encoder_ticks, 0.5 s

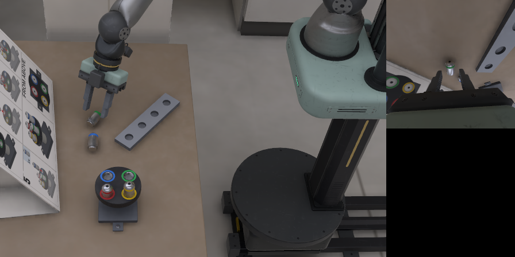R joints 21 66 53 85 -49 35 -20, 673 193 42, 21 36 -91, -86 51 0, 42. Torso joints 583. Camera 614 1301 1273, -11 -64 -76, -99 7 9
2284,2803,2646,3011,1496,2447,1825,42,583

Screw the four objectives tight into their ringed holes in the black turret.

2274,2826,2628,3006,1481,2424,1830,42,582
